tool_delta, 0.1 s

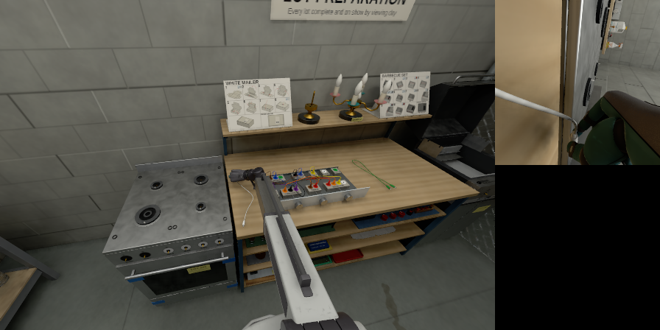R -92 784 880, -28 55 78, -95 -4 -31, 0, tips 14 42 122, 16 65 123, 7 36 77, -8 30 65, -17 31 58. Base. Camera 825, 0 61 79, 100 0 0

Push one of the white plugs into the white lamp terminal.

R471504452495512511500t501508497i501494499m500499499r500500499l501500501 B500500500
